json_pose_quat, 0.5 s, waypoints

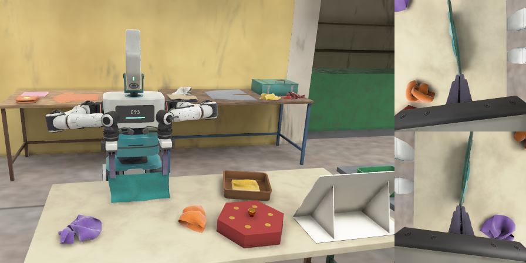R 504 -127 929, 2 0 -100, 100 -1 2, 2. L 507 107 931, 2 1 -100, -100 1 -2, 2. Base. Camera 2008 -117 1606, -93 23 -30, 23 97 4
{"right": {"position": [0.504, -0.127, 0.929], "rotation": [0.007, 0.710, 0.705, 0.005], "gripper": 0.002}, "left": {"position": [0.507, 0.107, 0.931], "rotation": [0.009, -0.704, 0.710, -0.004], "gripper": 0.002}, "base": [0.000, 0.000, 0.000]}

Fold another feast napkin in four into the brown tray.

{"right": {"position": [0.465, -0.127, 0.903], "rotation": [0.031, 0.709, 0.704, 0.032], "gripper": 0.000}, "left": {"position": [0.468, 0.108, 0.904], "rotation": [0.035, -0.704, 0.709, -0.031], "gripper": 0.000}}
